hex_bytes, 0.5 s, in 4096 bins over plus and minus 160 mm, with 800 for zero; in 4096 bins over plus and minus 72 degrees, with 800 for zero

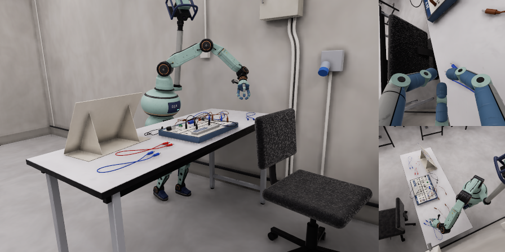R 390 266 1984, -9 67 -74, 7 74 67, 18, tips 0 -17 147, 14 8 146, -15 8 147. Base. Camera 1174, -1 23 97, 100 3 0

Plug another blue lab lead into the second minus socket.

800800800800800800DE68008008008008008008008008009DE7CC80A
